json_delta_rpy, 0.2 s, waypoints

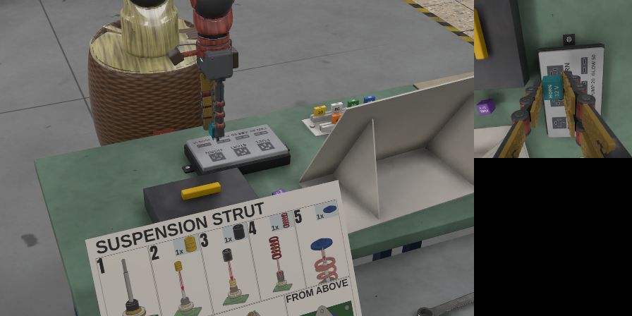R 620 63 945, 5 0 -100, -99 -10 -5, 27. Camera 1930 -206 1745, -81 19 -55, 23 97 0

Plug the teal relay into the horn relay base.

{"arm": {"position": {"x": -1.0, "y": 1.3, "z": -20.8}, "rotation": {"roll": -0.3, "pitch": 3.3, "yaw": 2.0}, "grip": 0.00}}
